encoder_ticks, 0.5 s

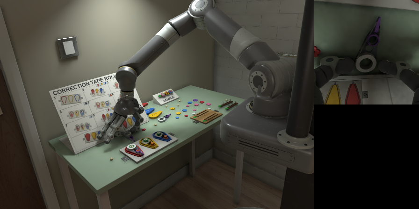R joints 24 57 52 100 -64 54 -50, 610 170 9, 1 14 -99, 10 99 14, 38, tips 0 -32 158, 30 125 157, 0 30 160, -30 125 157. Torso joints 674. Base. Camera -177 801 569, 63 -67 -39, -75 -66 -7
2322,2693,2640,3185,1322,2661,1475,38,0,-32,158,30,125,157,0,30,160,-30,125,157,674,0,0,2048

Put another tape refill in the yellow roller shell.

2322,2693,2640,3185,1322,2661,1475,23,0,-26,158,30,125,157,0,21,160,-30,124,158,674,0,0,2048
